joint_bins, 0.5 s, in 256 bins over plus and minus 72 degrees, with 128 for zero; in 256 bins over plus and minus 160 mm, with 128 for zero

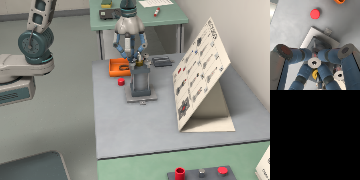R joints 26 5 13 91 1 76 -2, 537 -268 168, 0 0 -100, 87 -49 0, 23, tips 0 -21 158, 20 0 156, 0 20 157, -22 0 158. Torso joints 524. Base. Camera 97 -1490 767, 30 81 -51, 93 -37 -4

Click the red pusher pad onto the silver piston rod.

126 128 123 126 129 135 130 57 128 123 129 133 128 130 128 133 129 124 128 128 128 128 128 128
